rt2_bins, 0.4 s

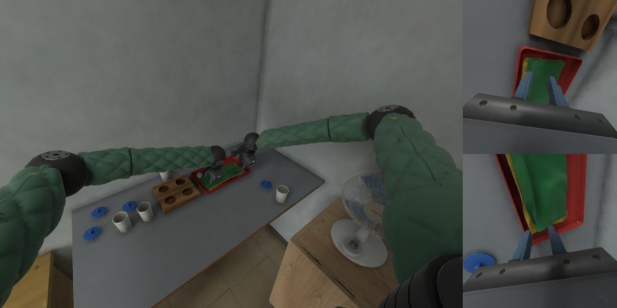R 883 -410 79, 36 8 -93, 90 22 37, 33. L 846 -207 78, 36 9 -93, 89 25 38, 33. Base. Camera 149 -41 743, 75 -31 -58, -38 -92 0

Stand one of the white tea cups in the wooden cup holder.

0 115 120 155 115 143 126 146 146 152 155 112 136 168 146 128 128 128
